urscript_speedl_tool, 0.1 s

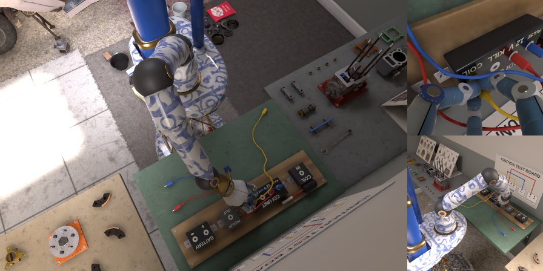R 150 949 133, 62 77 -16, 75 -64 -17, 1, tips 0 -1 141, 11 6 145, -11 5 145. Base. Camera 1013, -2 93 38, 100 2 0

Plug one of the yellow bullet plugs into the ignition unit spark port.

speedl(in_tool([-0.004, 0.018, -0.032, 0.00, 0.00, 0.00]), a=5)
rq_move(221)
set_thumb([0.000, -0.088, 0.056])
set_index([0.085, 0.047, 0.085])
set_middle([-0.085, 0.045, 0.090])
set_base([0.000, 0.000, 0.00])
